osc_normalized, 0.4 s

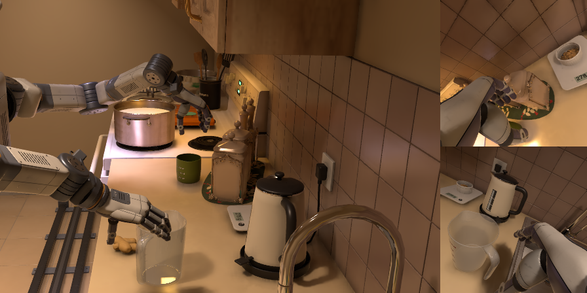R 472 -182 169, 15 30 -94, 98 11 19, 96, tips 15 -12 123, 21 106 124, 4 106 125, -13 107 122, -28 104 102. L 588 366 249, 1 14 -99, -94 -33 -5, 57, tips 15 -11 125, 21 -83 125, 4 -83 125, -13 -83 122, -28 -86 109. Base. Camera 580 -1240 704, 5 95 -30, 100 -5 4

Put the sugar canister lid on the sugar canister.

[0.000, 0.000, 0.000, 0.000, 0.000, 0.000, -1.00, 0.000, 0.000, 0.000, 0.000, 0.000, 0.000, 0.000, 0.000, 0.000, 0.000, 0.000, 0.000, 0.000, 0.000, 0.000, -0.196, -0.090, 0.016, 0.000, 0.000, 0.000, -0.20, 0.000, 0.000, 0.000, 0.000, 0.000, 0.000, 0.000, 0.000, 0.000, 0.000, 0.000, 0.000, 0.000, 0.000, 0.000, 0.000, 0.000, 0.000]
